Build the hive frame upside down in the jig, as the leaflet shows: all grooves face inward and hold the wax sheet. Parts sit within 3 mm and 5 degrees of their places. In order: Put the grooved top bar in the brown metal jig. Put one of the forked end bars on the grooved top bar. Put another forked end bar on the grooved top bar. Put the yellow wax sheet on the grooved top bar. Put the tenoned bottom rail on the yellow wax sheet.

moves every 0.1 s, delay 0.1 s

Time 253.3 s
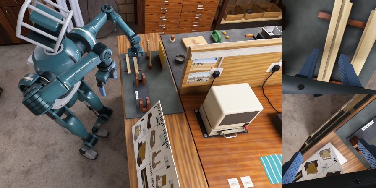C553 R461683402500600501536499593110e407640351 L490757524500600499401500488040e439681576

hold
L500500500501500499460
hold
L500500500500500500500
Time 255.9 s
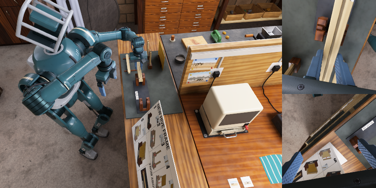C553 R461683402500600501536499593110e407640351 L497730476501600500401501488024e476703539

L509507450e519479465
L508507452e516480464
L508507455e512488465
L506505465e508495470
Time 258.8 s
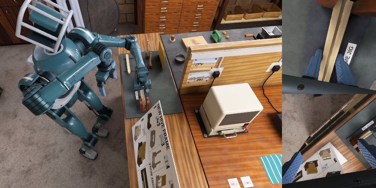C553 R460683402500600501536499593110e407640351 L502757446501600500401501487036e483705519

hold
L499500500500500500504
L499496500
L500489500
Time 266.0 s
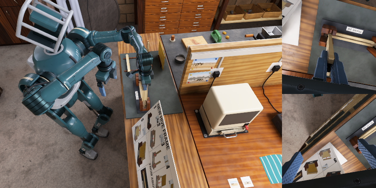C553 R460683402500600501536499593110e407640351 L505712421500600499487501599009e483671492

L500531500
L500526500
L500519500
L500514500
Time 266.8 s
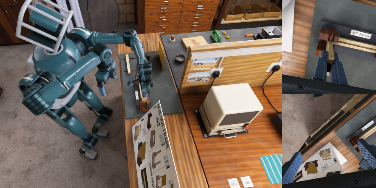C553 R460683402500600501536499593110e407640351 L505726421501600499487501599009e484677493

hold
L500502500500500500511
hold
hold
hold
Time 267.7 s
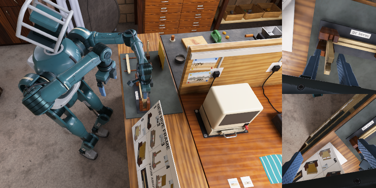C553 R461683402500600501536499593110e407640351 L505723421500600500487501599042e484675493

L501470507
L501481518
L502491531
L503497543
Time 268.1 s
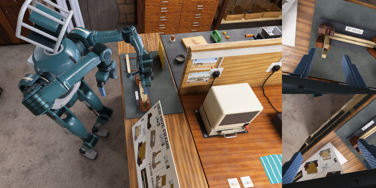C553 R460683402500600501536499593110e407640351 L505713424501600499487501599053e483671496

L504499550
L504500553
L503500553500500501500
L503500552
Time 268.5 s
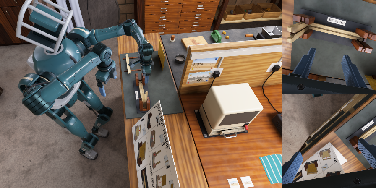C553 R460683402500600501536499593110e407640351 L507712448501600499487501599053e482673521

L504501552e487502544
L504501552
L503500552
L503500552
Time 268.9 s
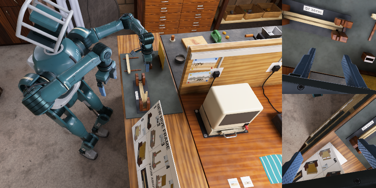C553 R460683402500600501536499593110e407640351 L509712469501600499487501599053e478674536

L504500552
L504500552
L504500552
L504500552
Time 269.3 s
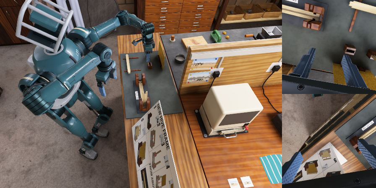C553 R460683402500600501536499593110e407640351 L510712495501600499487501599053e466679555

L503500552
L504500552
L504500552
L504500552
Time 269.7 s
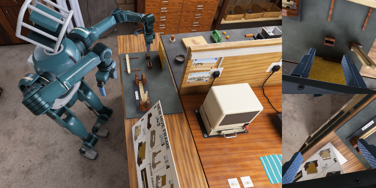C553 R460683402500600501536499593110e407640351 L512712518500600499487501599053e456682565

L503500549
L503501544501501500500
L503506534501501500495
L502514520
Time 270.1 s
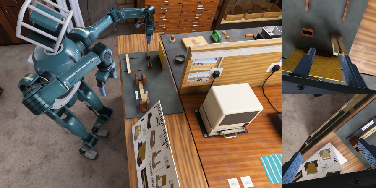C553 R460683402500600501536499593110e407640351 L513713537500600499488501599053e450684570

L501523508
L500530502
L500528500
L500520500
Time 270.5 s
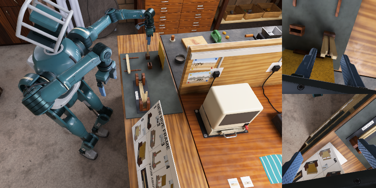C553 R460683402500600501536499593110e407640351 L514722542500600500488500599048e447686572

L500512500
hold
hold
hold
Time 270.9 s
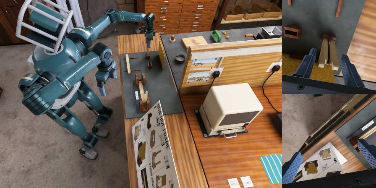C553 R460683402500600501536499593110e407640351 L514728542500600500488500599048e446687572

hold
L500500500499500500460
L500500500500500500460
L500500500500500500460
L500500499500500500466
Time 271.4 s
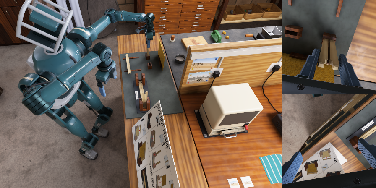C553 R460683402500600501536499593110e407640351 L514728542500600499488501599033e446687572

L500499500
L500493500
L500484500
L500471499500499500500
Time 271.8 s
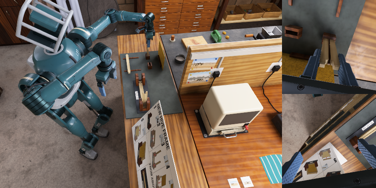C553 R461683402500600501536499593110e407640351 L514726542501600499488501599032e446686572

L500462496500497500500e508491494
L498466488500493501500e510490493
L495477480500488501500e508492494
L494488475500484500500
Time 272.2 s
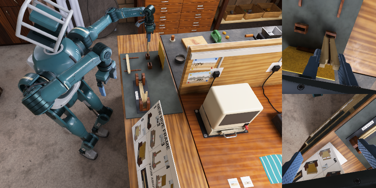C553 R460683402500600501536499593110e407640351 L513712539500600499480501598032e450683570

L494493472500482500500
L494496471500481500500
L495496470500481500500
L494496470500481500500
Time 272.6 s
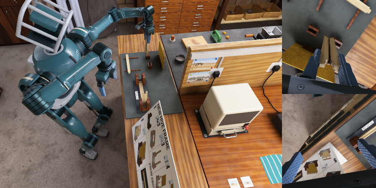C553 R460683402500600501536499593110e407640351 L511709528500600500457500590032e453681568

L494496471500482500500
L494496471499482500500
L494496470499481500500
L494496470500481500500
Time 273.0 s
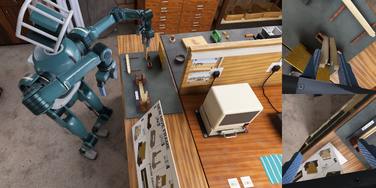C553 R460683402500600501536499593110e407640351 L508707515500600500434500575032e458679564

L494496470500481500500
L494496471500481500500
L493496471499481500500
L494496471499481500500e510490487
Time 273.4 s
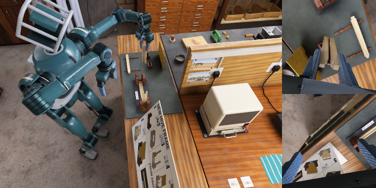C553 R460683402500600501536499593110e407640351 L505705500500600500413500549032e465676557

L494496471500481500500
L494496470500481500500
L494496470500481500500
L494496471500482500500
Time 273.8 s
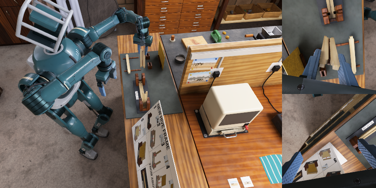C553 R460683402500600501536499593110e407640351 L502703487500600500402500522032e470672549

L494496472500482500500
L495496473499482500500
L495498476499485500500
L496503484500490500500
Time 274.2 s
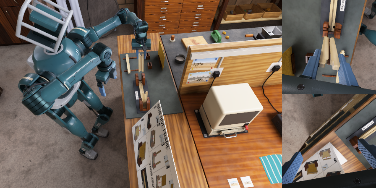C553 R460683402500600501536499593110e407640351 L500702476500600499400500498032e473670543

L498507492500494500500
L500506497
L500502499
hold
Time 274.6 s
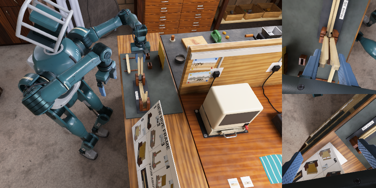C553 R461683402500600501536499593110e407640351 L499704471500600499401500487032e475670540

hold
hold
L500505500
L500512500
L500519500
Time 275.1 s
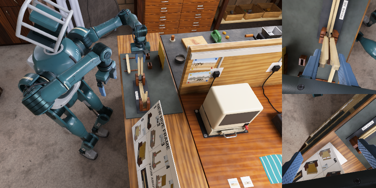C553 R460683402500600501536499593110e407640351 L499705471500600499401500488032e475671540

L500524500e499506504
L500530500
L500532500
L500527501
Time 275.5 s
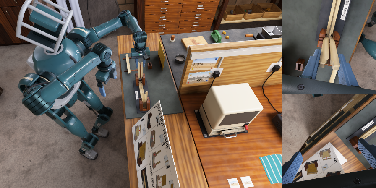C553 R460683402500600501536499593110e407640351 L499717471500600499401500488032e475675542

L500519501
L500514500
L500512500
L500507500
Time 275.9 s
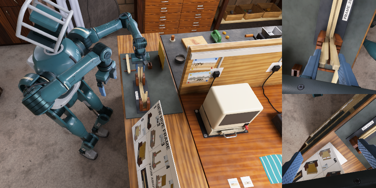C553 R460683402500600501536499593110e407640351 L499725471500600499401500488032e475678542

hold
hold
L500503500500500500512
hold
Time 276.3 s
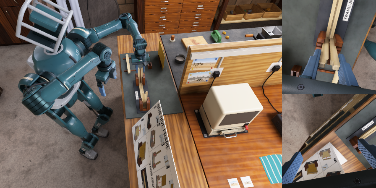C553 R460683402500600501536499593110e407640351 L499726471500600499401500488037e475678542

hold
hold
L500498500
L500491500
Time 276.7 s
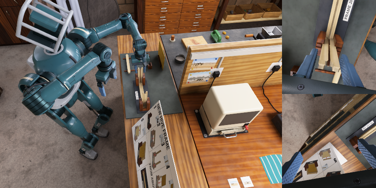C553 R460683402500600501536499593110e407640351 L499726471500600499401500488044e475678543

L500483500
L501473500
L502468503
L508476512
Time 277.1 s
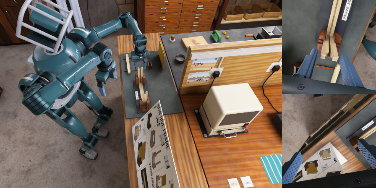C553 R460683402500600501536499593110e407640351 L499715471500600499401500488044e475674542

L516490523
L524499535e489503519
L528503543e487504521
L530504545e488504518
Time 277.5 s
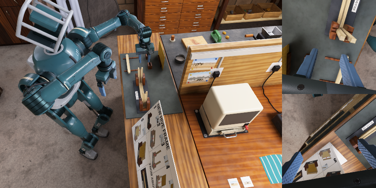C553 R461683402500600501536499593110e407640351 L509713486500600499401500488044e471675549

L531504545
L532504546
L531504546
L531504545
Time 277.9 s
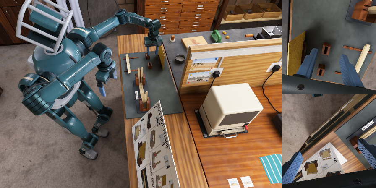C553 R460683402500600501536499593110e407640351 L521715503500600499401500488044e468677553

L531504545
L530503544501500499500
L528504541501500499473
L520509530
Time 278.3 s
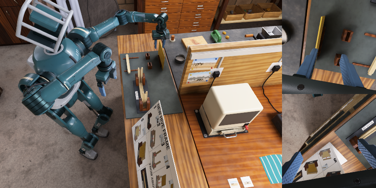C553 R460683402500600501536499593110e407640351 L536717525500600499401500488043e468679554

L513516518
L507524507
L502530501
L500526500
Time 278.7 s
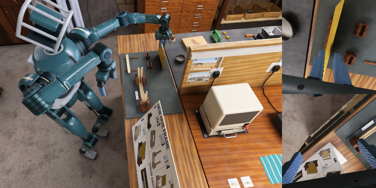C553 R460683402500600501536499593110e407640351 L539727530500600499401500488017e468682554

L500518500
L500509499
hold
hold
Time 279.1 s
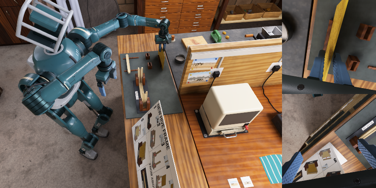C553 R460683402500600501536499593110e407640351 L539732530501600499401501488017e468683554

hold
L500500500500500500483
hold
hold
hold
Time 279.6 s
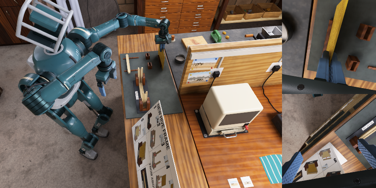C553 R460683402500600501536499593110e407640351 L539732530501600499401501488002e468683554

L500496500
L500490500
L499479498e499489499
L498467495
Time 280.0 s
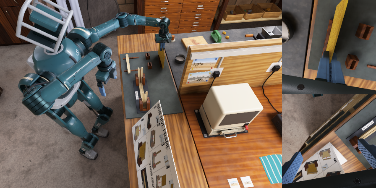C553 R461683402500600501536499593110e407640351 L539727530501600499401501488002e468681554

L494464485
L488470472
L484476463
L481479458
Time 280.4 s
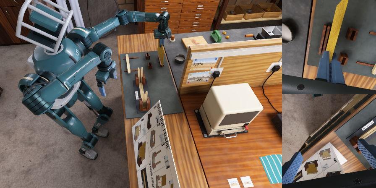C553 R461683402500600501536499593110e407640351 L535715521501600499401501488002e468677553

L480480456
L481481456
L481481457
L481481457
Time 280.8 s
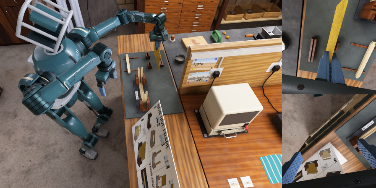C553 R461683402500600501536499593110e407640351 L526705500501600500401501488002e471673547

L481481456e508485481
L481481456e505477480
L481480456e505477477
L481480456e504477475
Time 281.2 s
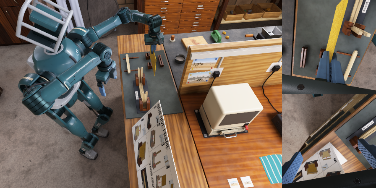C553 R461683402500600501536499593110e407640351 L518697482501600500401501488002e474667540

L481481456e503477473
L481481457
L481481457e501480470
L481481457e498477468
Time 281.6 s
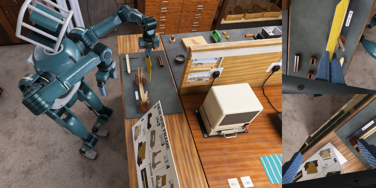C553 R461683402500600501536499593110e407640351 L508688461500600500401500488002e475655525

L483485461e498482470
L487494469
L492503480
L496511490
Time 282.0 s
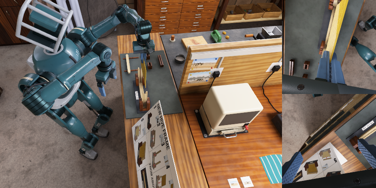C553 R460683402500600501536499593110e407640351 L502684447500600500401500488002e475650514

L498511497
L500505500
hold
L500500500
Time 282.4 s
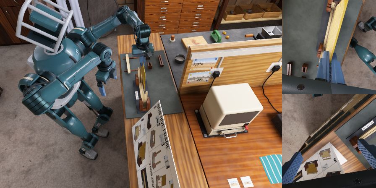C553 R460683402500600501536499593110e407640351 L502687446500600499401500488002e476651514

hold
L500501500
L500503500
L500507499
L500511499
L500513500
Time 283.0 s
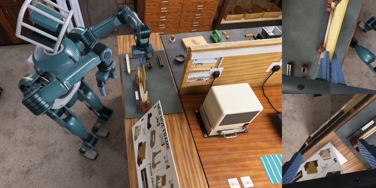C553 R460683402500600501536499593110e407640351 L502690446500600499401500488002e476653515

L500514501500500501500
L500518501
L500526500
L500533500
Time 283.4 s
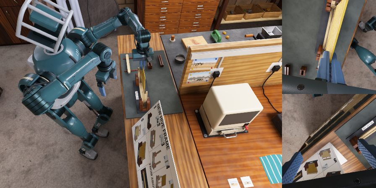C553 R460683402500600501536499593110e407640351 L502697446500600499401500488002e478657516

L500536500
L500538500e504512504
L500539500
L500536500
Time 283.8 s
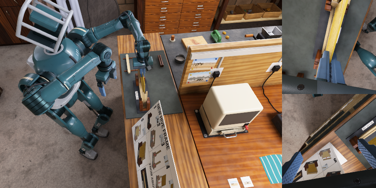C553 R461683402500600501536499593110e407640351 L502711446500600500401500488002e480661518

L500529500
L500521500
L500515500
L500509500
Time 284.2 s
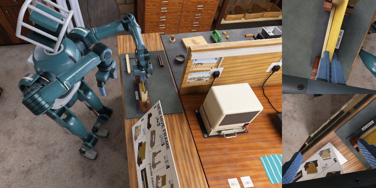C553 R460683402500600501536499593110e407640351 L502726446500600500401500488002e482667518

L500503500
hold
hold
L500502500500500500511
